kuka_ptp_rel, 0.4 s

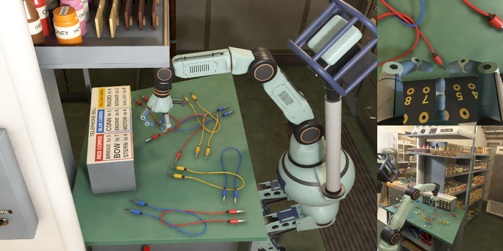R joints -5 18 65 3 77 -60, 582 59 61, 11 8 -99, 43 89 12, 28, tips 0 -22 133, 19 11 133, -19 11 133. Torso joints 47. Base. Camera 521 1277 1112, -4 -76 -65, -100 3 2

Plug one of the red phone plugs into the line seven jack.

PTP_REL {A1 1.19, A2 1.58, A3 -1.67, A4 0.51, A5 0.34, A6 0.01}
